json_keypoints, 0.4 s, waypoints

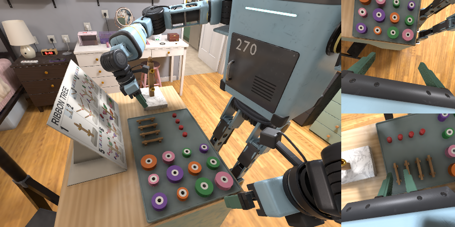R 454 -192 123, -42 14 -90, 18 98 7, 28. L 395 316 191, -9 -36 -93, -97 26 0, 110. Base. Camera 637 368 530, -39 -68 -62, -88 47 4
{"right": {"points": [504.7, -208.9, 230.2, 450.0, -215.8, 121.0, 458.8, -168.9, 124.1]}, "left": {"points": [405.8, 359.7, 302.4, 331.9, 333.2, 190.8, 457.5, 299.7, 191.2]}, "base": [0.0, 0.0, 0.000]}

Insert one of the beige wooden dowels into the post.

{"right": {"points": [516.9, -204.4, 185.4, 463.0, -222.5, 77.1, 470.5, -175.3, 76.0]}, "left": {"points": [406.4, 359.4, 303.0, 332.6, 332.7, 191.4, 458.2, 299.3, 191.9]}, "base": [-0.6, 0.3, 0.000]}
